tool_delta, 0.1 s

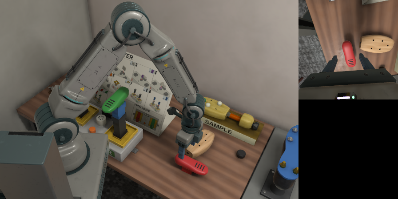R 148 931 729, -1 100 0, 60 0 80, 70. Base. Camera 1059, 0 68 73, 100 -1 0

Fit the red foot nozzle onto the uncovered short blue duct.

R491503508499499486500 B500500500
